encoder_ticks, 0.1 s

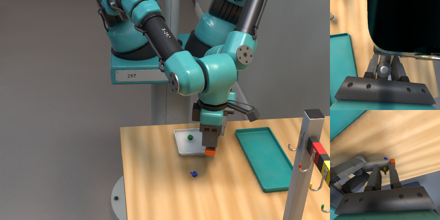R joints -14 65 49 160 -73 -56, 765 22 134, -1 1 -100, 97 -22 -1, 22. L joints -12 46 93 108 -15 -123, 707 43 117, 62 -16 -77, -26 -97 0, 32. Camera 1777 -190 868, -84 8 -54, 8 100 2
1888,2788,2600,3871,1216,1412,22,1908,2567,3106,3276,1882,650,32

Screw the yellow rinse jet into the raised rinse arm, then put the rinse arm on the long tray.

1888,2788,2601,3871,1216,1437,0,1908,2567,3106,3277,1882,650,0
